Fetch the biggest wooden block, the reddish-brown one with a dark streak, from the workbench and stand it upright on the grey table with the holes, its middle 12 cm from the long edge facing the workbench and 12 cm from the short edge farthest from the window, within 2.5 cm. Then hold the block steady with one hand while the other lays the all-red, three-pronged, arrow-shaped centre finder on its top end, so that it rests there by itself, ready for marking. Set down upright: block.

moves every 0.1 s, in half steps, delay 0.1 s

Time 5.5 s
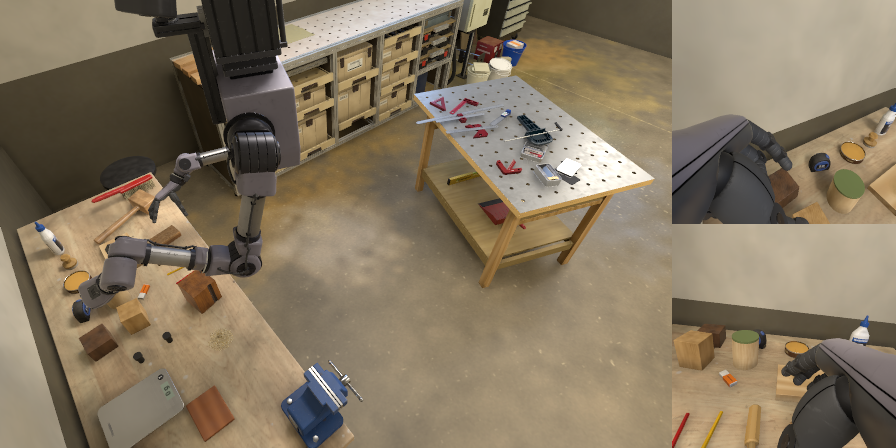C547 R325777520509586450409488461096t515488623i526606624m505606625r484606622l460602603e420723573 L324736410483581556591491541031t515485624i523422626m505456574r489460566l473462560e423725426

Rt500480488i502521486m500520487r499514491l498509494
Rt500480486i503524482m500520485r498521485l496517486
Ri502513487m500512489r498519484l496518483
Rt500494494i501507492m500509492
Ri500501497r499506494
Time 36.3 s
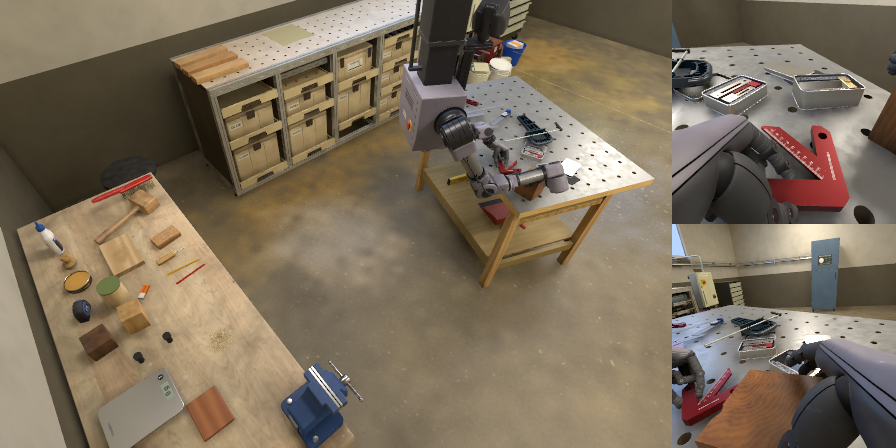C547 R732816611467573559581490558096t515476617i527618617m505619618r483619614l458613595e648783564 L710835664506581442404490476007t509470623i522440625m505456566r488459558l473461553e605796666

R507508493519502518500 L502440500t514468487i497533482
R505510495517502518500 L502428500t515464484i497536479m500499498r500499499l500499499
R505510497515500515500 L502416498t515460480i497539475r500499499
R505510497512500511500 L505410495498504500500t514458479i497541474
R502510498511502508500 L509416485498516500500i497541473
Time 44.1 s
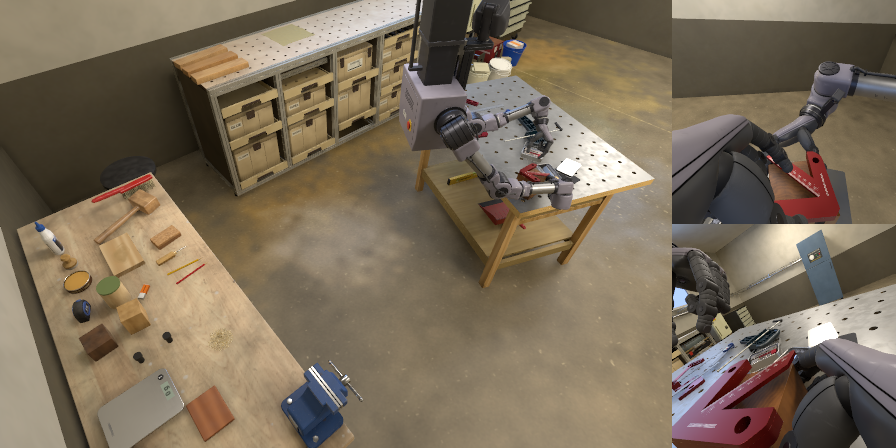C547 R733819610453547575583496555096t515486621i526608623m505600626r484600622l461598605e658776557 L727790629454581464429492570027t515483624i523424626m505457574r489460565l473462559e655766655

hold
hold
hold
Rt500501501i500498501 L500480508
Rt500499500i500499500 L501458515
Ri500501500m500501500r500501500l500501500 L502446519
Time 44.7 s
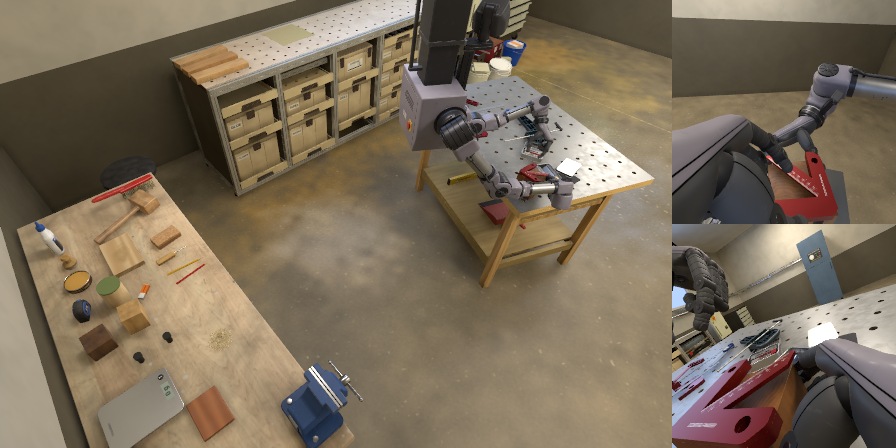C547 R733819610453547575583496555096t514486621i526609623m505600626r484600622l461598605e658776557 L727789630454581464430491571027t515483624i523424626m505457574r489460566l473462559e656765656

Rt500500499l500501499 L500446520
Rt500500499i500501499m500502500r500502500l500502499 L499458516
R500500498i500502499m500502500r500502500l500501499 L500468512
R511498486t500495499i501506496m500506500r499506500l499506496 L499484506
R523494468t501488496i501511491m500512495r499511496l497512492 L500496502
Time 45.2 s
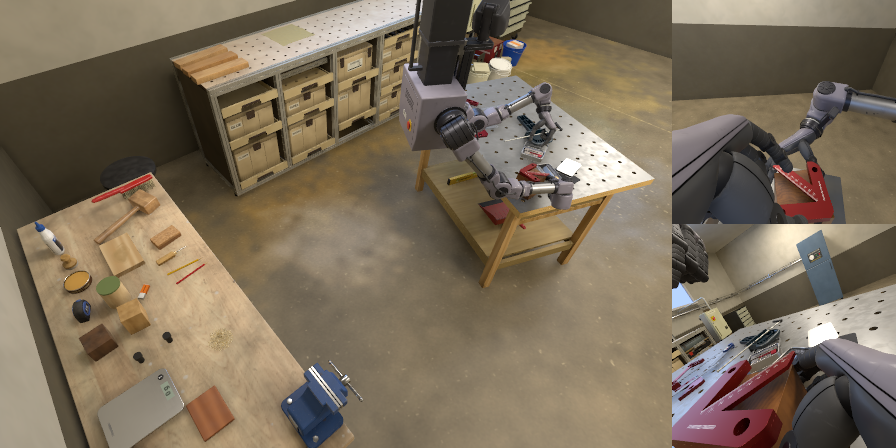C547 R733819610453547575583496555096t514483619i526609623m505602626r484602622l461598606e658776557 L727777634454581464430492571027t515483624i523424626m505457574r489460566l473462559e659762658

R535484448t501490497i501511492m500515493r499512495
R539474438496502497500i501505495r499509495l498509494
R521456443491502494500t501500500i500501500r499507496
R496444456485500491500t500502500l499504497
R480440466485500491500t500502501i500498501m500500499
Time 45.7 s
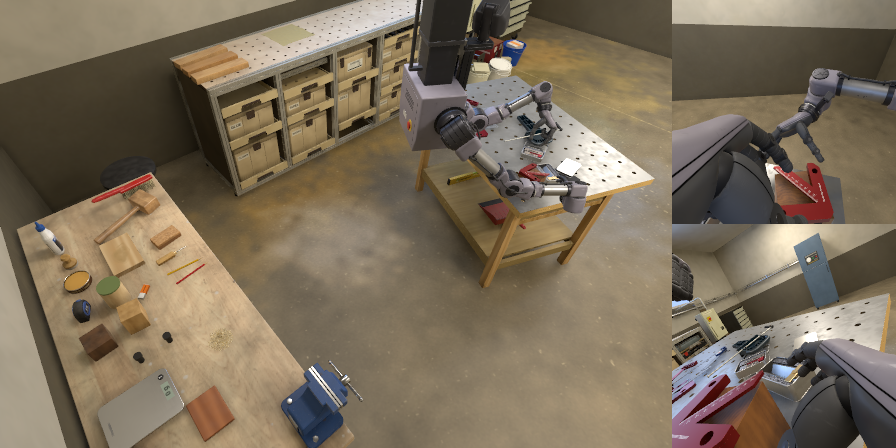C547 R741813597455550574584496554096t515473616i527619616m505618619r483616616l459607600e664771550 L728776634454581464430492571027t515483624i523424626m505457574r489460566l473462559e659762659

R479438469485500491500t500502500l499504497
R480446476487500491500
R485460483491500494500l499504497
R490476490494500497500 L500500500
R496488497
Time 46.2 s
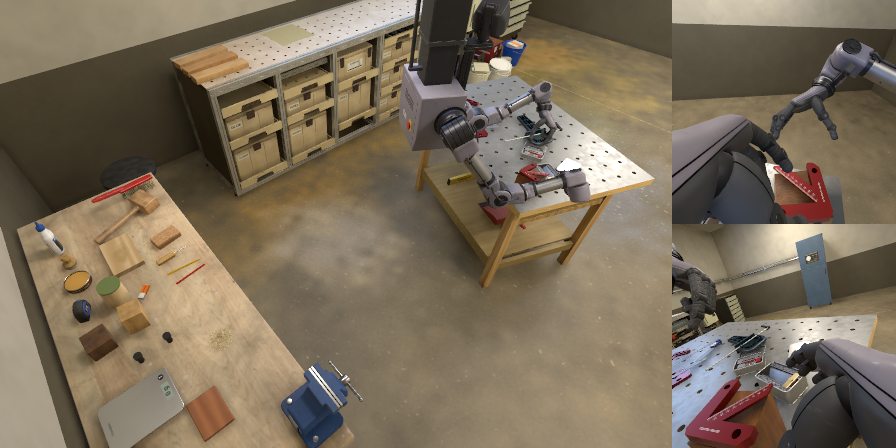C547 R736799589460563567584496554096t516477617i527617617m505618618r483619615l458611597e655779545 L727776634454581464430491571027t515483624i523424626m505457574r489460566l473462559e659762659

Rl500501499
hold
hold
R500500500
hold
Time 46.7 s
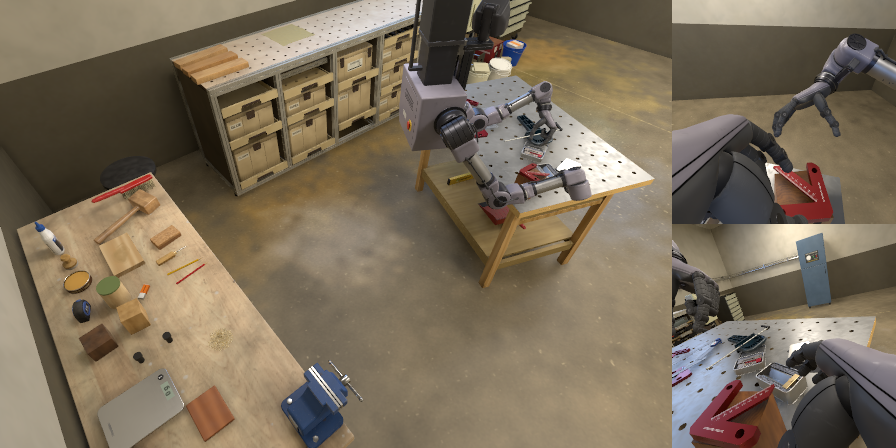C547 R736798589460564566584496555096t516477617i527617617m505618618r483619615l458611597e654779544 L727776634454581464430491571027t515483624i523424626m505457574r489460566l473462559e659762659

hold
hold
hold
hold
hold
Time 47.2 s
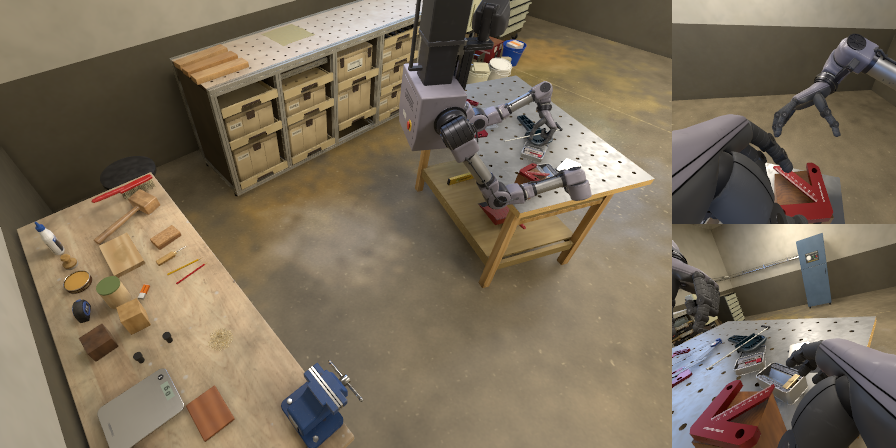C547 R736798589460564566584496555096t516477617i527617617m505618618r483619615l458611597e654779544 L727776634454581464430491571027t515483624i523424626m505457574r489460566l473462559e659762659

hold
hold
hold
hold
hold
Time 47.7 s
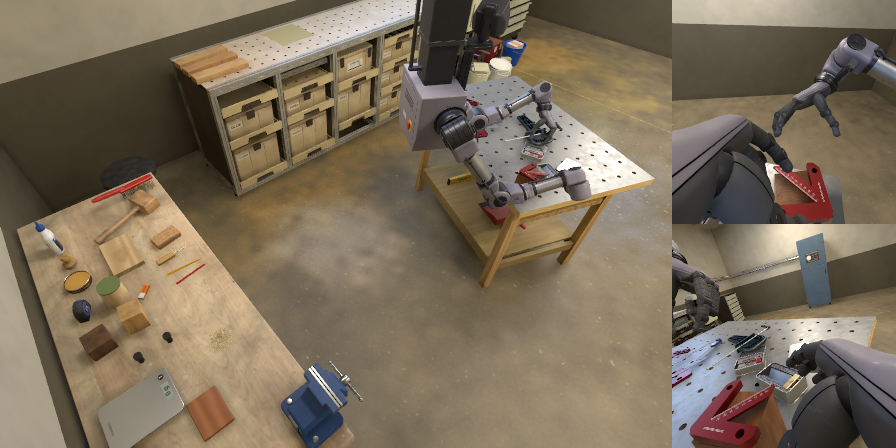C547 R736798589460564566584496555096t516477617i527617617m505618618r483619615l458611597e654779544 L727776634454581464430491571027t515483624i523424626m505457574r489460566l473462559e659762659

done
